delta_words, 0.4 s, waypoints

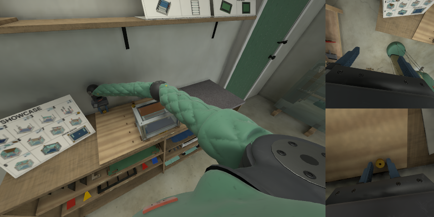R -487 653 649, 0 100 0, -89 0 -46, 38. L -726 100 34, 0 100 0, 89 0 45, 110. Base. Head -27 43. Camera 1534, 1 69 72, 100 -1 0

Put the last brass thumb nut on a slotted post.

R down 2 tipright 1 close 38 L right 0 E501500
